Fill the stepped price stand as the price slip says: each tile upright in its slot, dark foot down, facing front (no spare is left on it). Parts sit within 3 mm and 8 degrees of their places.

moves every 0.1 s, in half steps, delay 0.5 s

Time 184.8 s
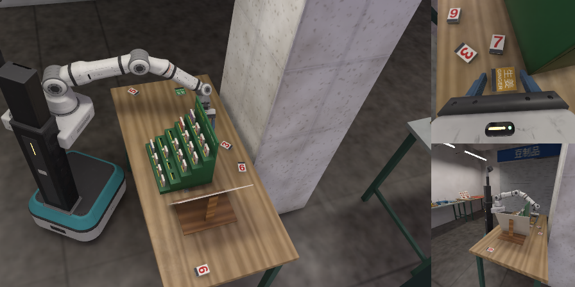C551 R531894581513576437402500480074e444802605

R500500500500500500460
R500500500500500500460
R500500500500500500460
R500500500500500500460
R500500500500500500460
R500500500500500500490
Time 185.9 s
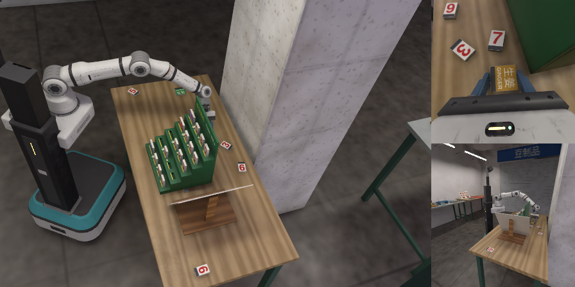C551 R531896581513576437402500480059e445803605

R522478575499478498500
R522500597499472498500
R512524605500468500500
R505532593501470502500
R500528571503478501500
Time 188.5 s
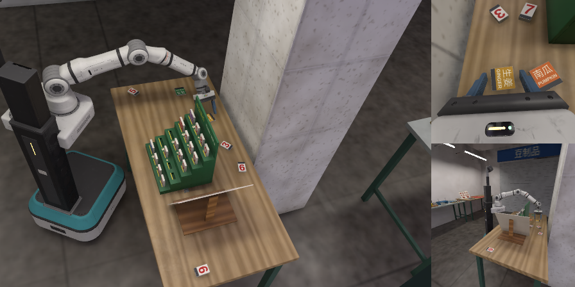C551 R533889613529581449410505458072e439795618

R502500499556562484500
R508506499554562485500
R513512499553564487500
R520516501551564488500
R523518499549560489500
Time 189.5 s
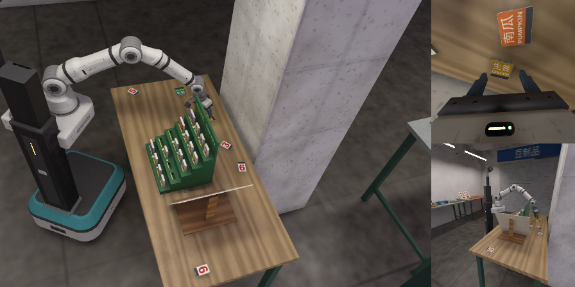C551 R531888613530594514436509576072e437780598

hold
hold
hold
R498518501
R496534501498498501500
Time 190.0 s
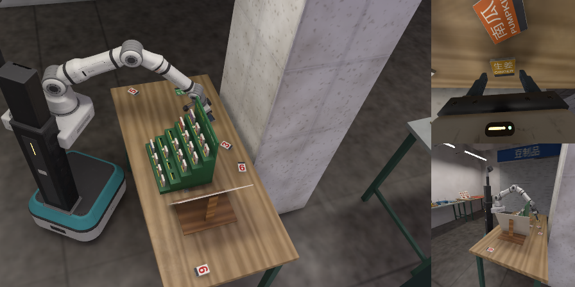C551 R534891613535591521449500586072e438781596

R498534501
R500520500
hold
R500502500
R500500500
hold
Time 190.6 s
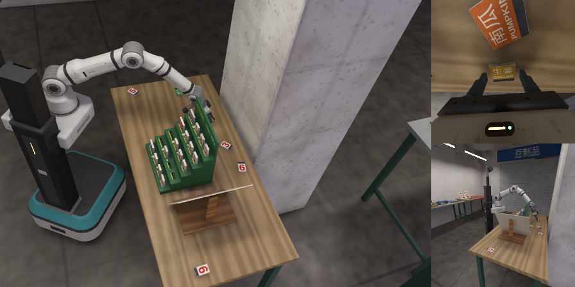C551 R533896614534592520449500586072e439785596

R500500500498500501460
R500500500498500501460
R500500500500500500460
R500500500500500500460
R500498500500500500460
R500498500500500500490
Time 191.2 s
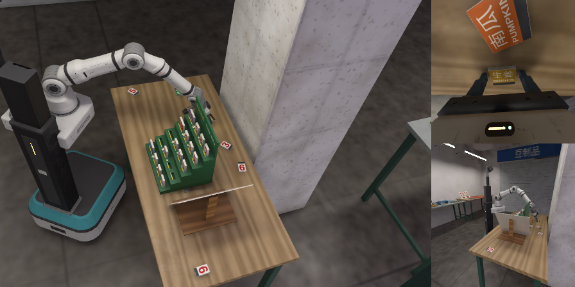C551 R533897614534592520449501586072e440785596

R500496500500500500490
R500480500500500500490
R496462500503502501500
R477450501510514504500
R457448500520528511500
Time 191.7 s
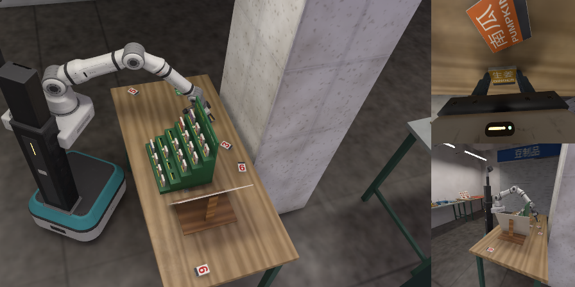C551 R533897614534592520449501586057e440785596

R429454496529542519500
R411460493536554526500
R402464486540560529500
R402466477541562531500
R404468465541562531500
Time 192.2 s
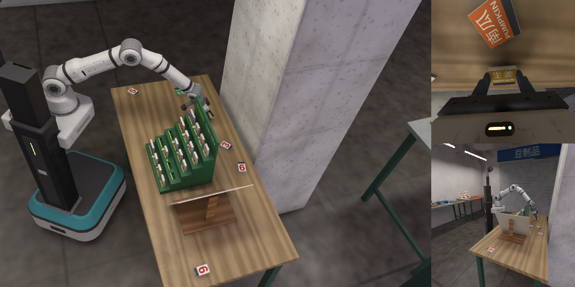C551 R529887614533592523458492591057e435776595

R406466458541560531500
R409466450542560529500
R413466444544560528500
R415466439543560526500
R416468437543560526500
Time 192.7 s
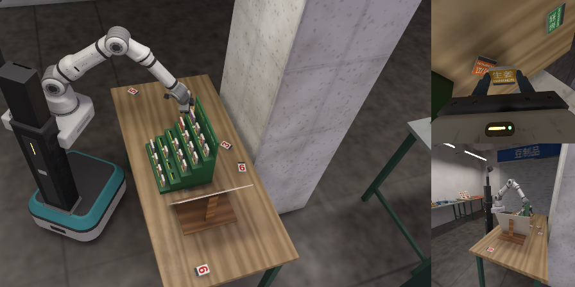C551 R504878608527588539517456588057e422758587

R418470436544560523500
R423474436544560523500
R432476437546562523500
R443480439547564520500
R460486438546564518500
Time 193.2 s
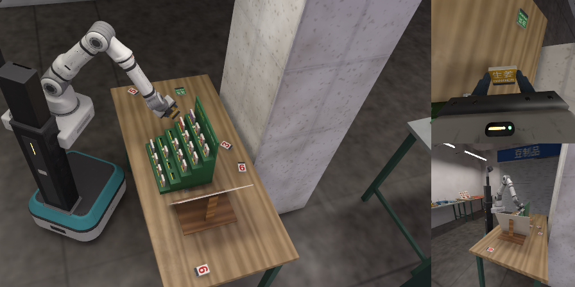C551 R482869595532578554565440547057e411749577

R479494437545564516500
R502504435546564514500
R522514431548564511500
R541522430547564509500
R554528431544562508500
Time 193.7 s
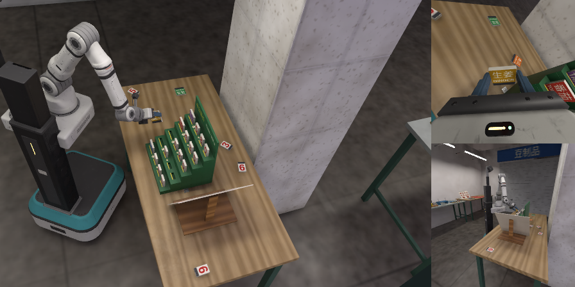C551 R463862576555559559583454469057e396742561

R551526445535550506500
R541522462525534503500
R524512480512518502500
hold
hold
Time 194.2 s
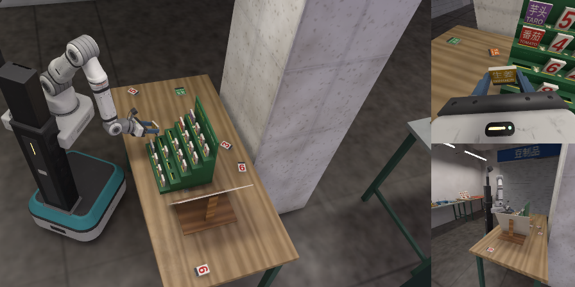C551 R470866557580544541550489414057e401750550

R499498503499500498500
hold
hold
R501508502499500498500
R501516502
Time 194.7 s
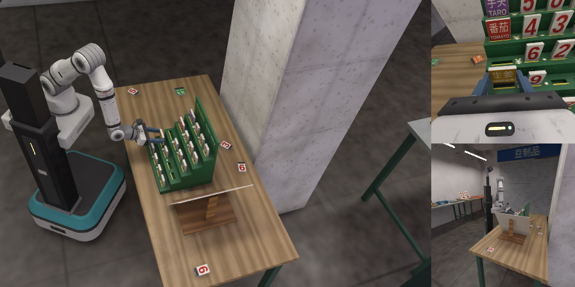C551 R476869552585541532535500406057e405754548

R501516502501500497500
R501514502
R500514500
R500514500
R503518501
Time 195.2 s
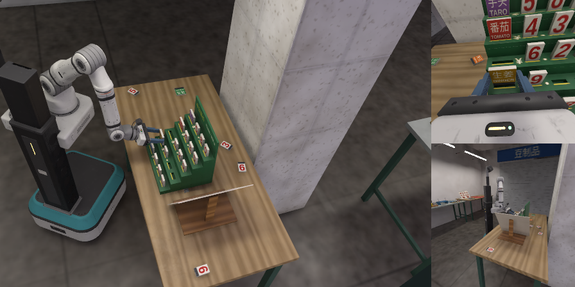C551 R476871552586540532535499406057e407756547

R502514499
R500506500
hold
hold
R501502502500500500510
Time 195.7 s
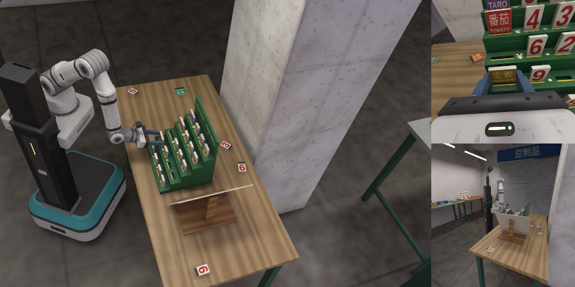C551 R476875552586539532535500406057e410760545

R501502502500500500509
hold
hold
hold
hold
R490494496
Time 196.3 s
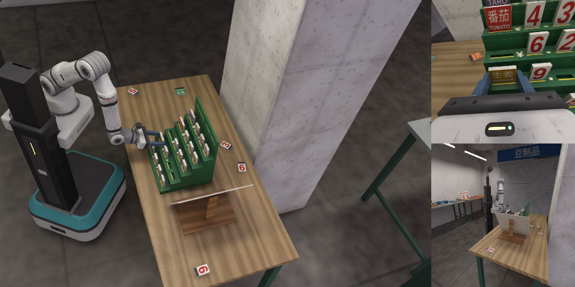C551 R476875552586539532535499406057e410761544

R472486490
R454480497495492504500
R442476517486480514500
R436478545476466525500
R430484571466452533500
R430492589459444538500
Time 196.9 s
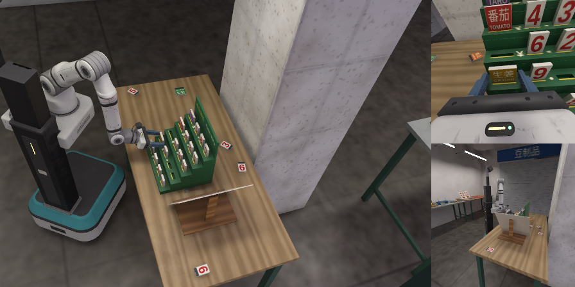C551 R474875552586539532535499406066e408759544

R437498594457440537500
R447502599456440535500
R457506603456440531500
R462510608456442524500
R467512610458442519500
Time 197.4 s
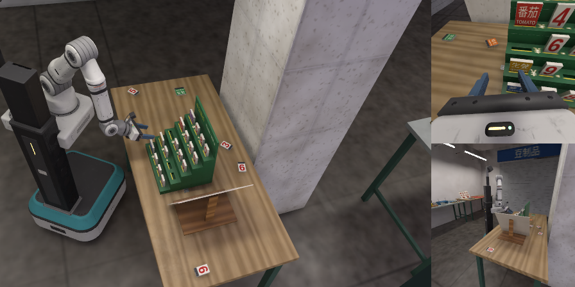C551 R458870562565562544561491422066e394743557

R468514608460444514500
R470516603463444509500
R469518599465444503500
R468522597468446500500
R468524597469448497500
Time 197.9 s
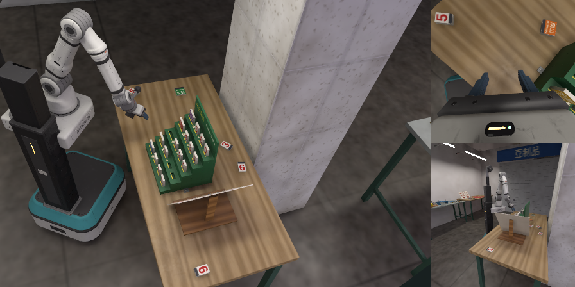C551 R445871590521592534595489470066e389735582

R470524596472448494500
R469526594473446491500
R469528594472446490500
R471532594471448486500
R470536592471448481500
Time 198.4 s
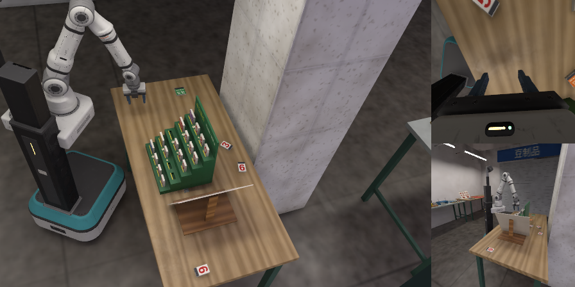C551 R436877618506600506597492525066e390736604

R474536580475452480500
R481530559482462481500
R489520537490476487500
R495508515496490495500
hold
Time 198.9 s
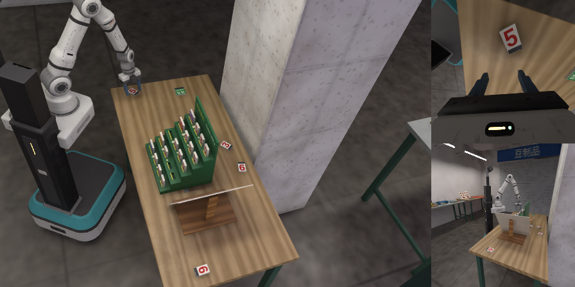C551 R428885644519597484572497570066e388743630

hold
hold
R500500500
R500502500
R503518501501500502500
